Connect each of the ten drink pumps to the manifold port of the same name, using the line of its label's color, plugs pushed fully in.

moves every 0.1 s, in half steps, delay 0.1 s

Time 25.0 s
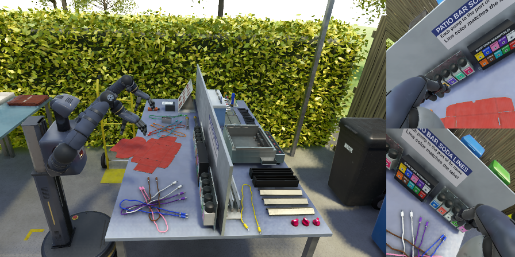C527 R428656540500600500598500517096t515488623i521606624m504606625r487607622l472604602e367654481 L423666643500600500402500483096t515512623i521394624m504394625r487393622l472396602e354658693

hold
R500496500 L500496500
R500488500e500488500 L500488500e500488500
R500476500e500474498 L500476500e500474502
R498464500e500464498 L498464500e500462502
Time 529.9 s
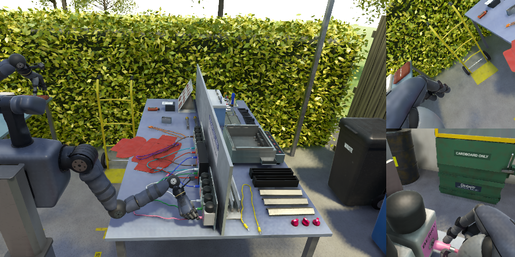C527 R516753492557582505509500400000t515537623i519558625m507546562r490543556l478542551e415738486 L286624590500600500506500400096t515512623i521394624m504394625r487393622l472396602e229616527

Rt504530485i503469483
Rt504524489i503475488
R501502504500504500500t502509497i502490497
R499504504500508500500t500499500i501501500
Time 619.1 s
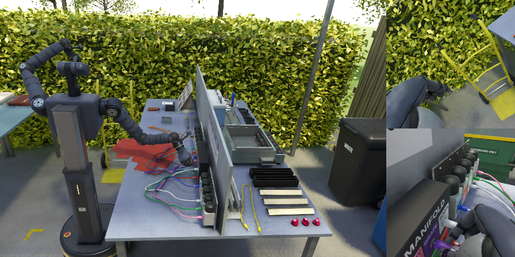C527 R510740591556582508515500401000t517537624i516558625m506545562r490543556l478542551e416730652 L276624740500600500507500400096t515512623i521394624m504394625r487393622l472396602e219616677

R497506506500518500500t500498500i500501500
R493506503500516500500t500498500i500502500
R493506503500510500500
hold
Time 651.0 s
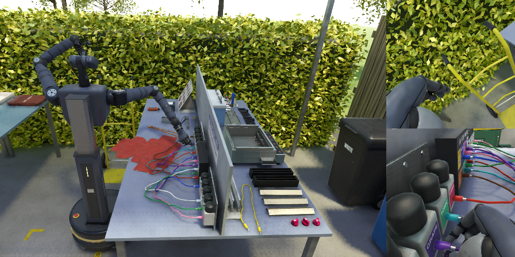C527 R505754683564577501502500400000t513537623i516560625m507545563r490543556l478542551e424668743 L273624787500600500507500400096t515512623i521394624m504394625r487393622l472396602e216616724

Rt499498500i499503500
R500500498t499498500i499504500
hold
Rt499498499i500501500
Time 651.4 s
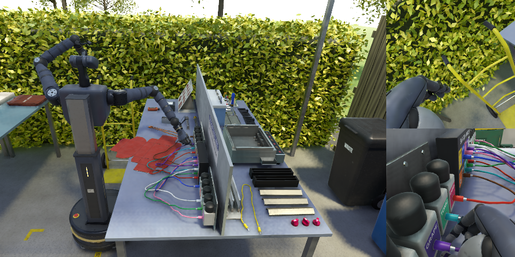C527 R505754683564577502503500400005t513534624i515564625m507545563r490543556l478542551e423668744 L273624788500600500507500400096t515512623i521394624m504394625r487393622l472396602e216616724

hold
R492492499i500499500
R480476497t500499500m500500501r500500501
R471466503500494500500t501498501m500500502r500499502l500499502
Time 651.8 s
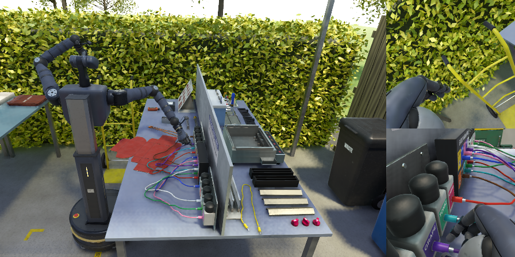C527 R504752683564577502503500400007t512532623i515564625m507545563r490543556l478542551e423668744 L274624788500600500507500400096t515512623i521394624m504394625r487393622l472396602e216616724

R465464516500484500500t502498501m500497504r500497503l500499504
R463470526500478500500t502498501i500501500m500499506r500499504l500499503
R464476532500472502500m500500504r500499503l501499505
R468482535500470502500t501499501m500500503r500500502
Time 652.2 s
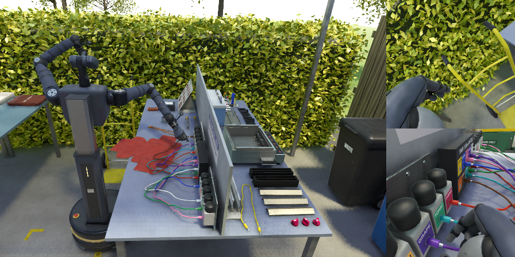C527 R497746686563577508513500401008t514530624i515564625m507542566r490541559l478540554e414665750 L273624787500600500507500400096t515512623i521394624m504394625r487393622l472396602e216616724

R468484535500468502500m500500502r500500502l501499504
R468484535500468502500r500500502
R469482535500468502500m499500502r500500502
R472484532500472502500m499500502r500500502
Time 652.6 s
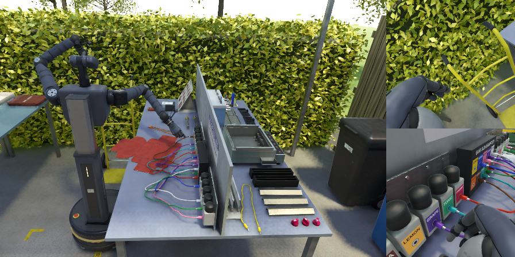C527 R488742695557578525539500408010t515529625i515565626m507543570r490541562l479539559e401670756 L273624788500600500507500400096t515512623i521394624m504394625r487393622l472396602e216616724

R477488524500478500500m500500502r500500502l500500501
R485492518500484500500m500500502r500500502
Rm500500502r500500502
hold
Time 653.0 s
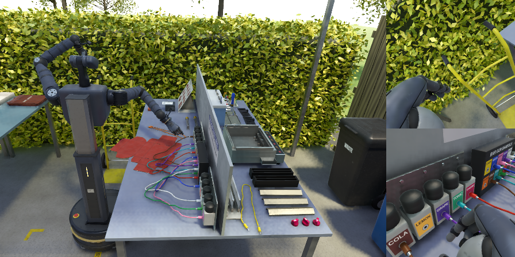C527 R484739701552579533553500415010t515529625i515565626m506543572r490541565l478539560e393675758 L273624788500600500507500400096t515512623i521394624m504394625r487393622l472396602e216616724

Rm500501502r500499501
hold
Re492516499
Re476540498
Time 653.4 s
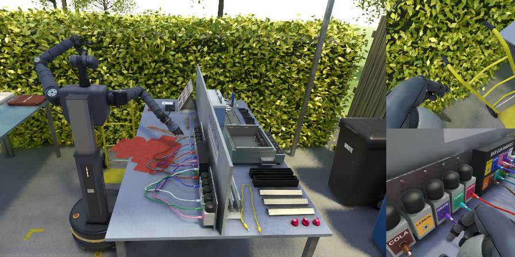C527 R484739701552579533553500415010t515529625i515565626m506543574r490540566l478539560e392675758 L273624787500600500507500400096t515512623i521394624m504394625r487393622l472396602e216616724

Re467558494
R500500500e464570488
Re463576481
Re464576475
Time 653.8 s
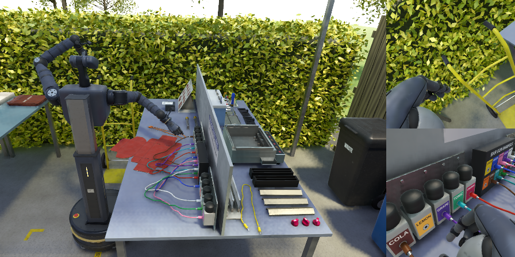C527 R484739701552579533553500415010t515529625i515565626m506543574r490540566l478539560e386686756 L273624788500600500507500400096t515512623i521394624m504394625r487393622l472396602e216616724

Re465578468
Re466580460
Re470580452
Re473580445
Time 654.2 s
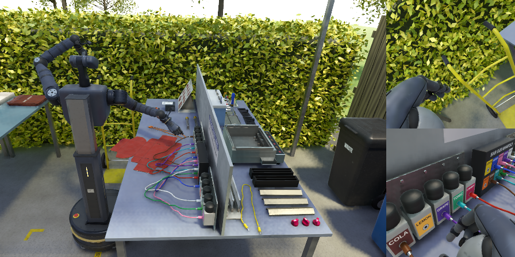C527 R484739701552579532553500415010t515529625i515565626m506543574r490540566l478539560e378704749 L273624788500600500507500400096t515512623i521394624m504394625r487393622l472396602e216616724

Re476578437
Re481576432
Re487572425
Re490568417
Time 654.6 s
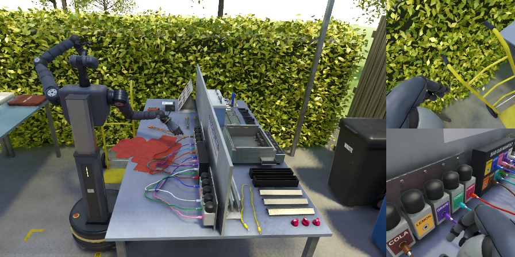C527 R484739701552579532552500415010t515529625i515565626m506543574r490540566l478539560e373721736 L273624788500600500507500400096t515512623i521394624m504394625r487393622l472396602e216616724

Re495560412
Re502554407
Re507550402
Re514542399
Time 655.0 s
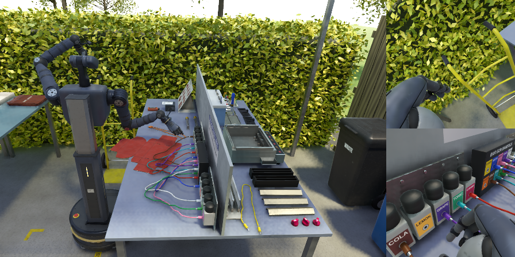C527 R484739700553579532552500415010t515529625i515565626m506543574r490540566l478539560e372734717 L273624787500600500507500400096t515512623i521394624m504394625r487393622l472396602e216616724

Re518534398
Re524526397
Re528518397
Re524508421
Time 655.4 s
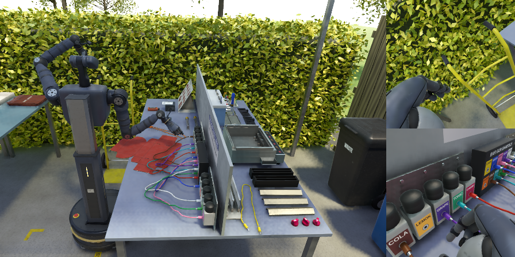C527 R484739700553579532552500415010t515529625i515565626m506543574r490540566l478539560e376742694 L273624788500600500507500400096t515512623i521394624m504394625r487393622l472396602e216616724

hold
hold
hold
hold
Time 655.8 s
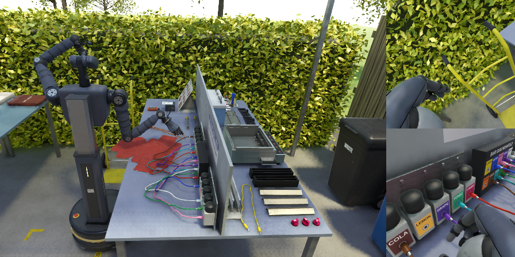C527 R484739700553579532552500415010t515529625i515565626m506543574r490540566l478539560e379743684 L273624787500600500507500400096t515512623i521394624m504394625r487393622l472396602e216616724

R490500521500488500500
R478500543500478500500
R470500556500470500500e481502482
R467502563500466500500e484502473
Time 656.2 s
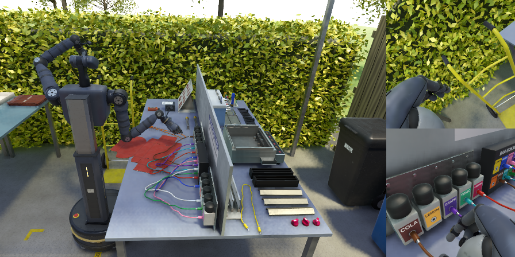C527 R481739707549579538562500421010t515529625i515565626m506543574r490540566l478539560e377743684 L273624787500600500507500400096t515512623i521394624m504394625r487393622l472396602e216616724

R469502564500464500500e500500453
R471500560500462500500e509498447
R472500556500462500500e507498459
R472502556502462500500
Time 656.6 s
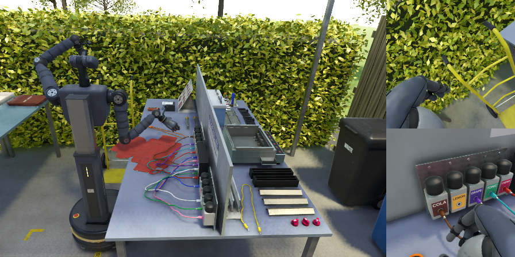C527 R473740721536579550581499442010t515529625i515565626m506543574r490540566l478539560e376743675 L273624787500600500507500400096t515512623i521394624m504394625r487393622l472396602e216616724

R474502558502462500500
R474500558500462500500
R474500558500462500500
R474500558500462500500e528494479
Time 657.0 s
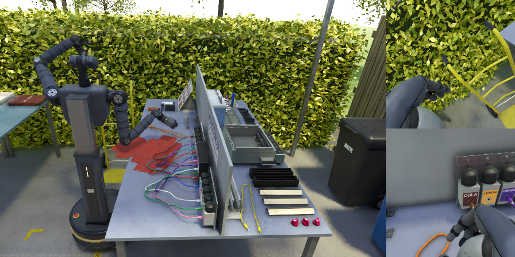C527 R466740735520579558595500467010t515529625i515565626m506543574r490540566l478539560e378743670 L273624788500600500507500400096t515512623i521394624m504394625r487393622l472396602e216616724

R474500558500462500500e548488460
R474502556502464500500e566480447
R474502556502464502500e576474446
R470502554500462502500e567474463
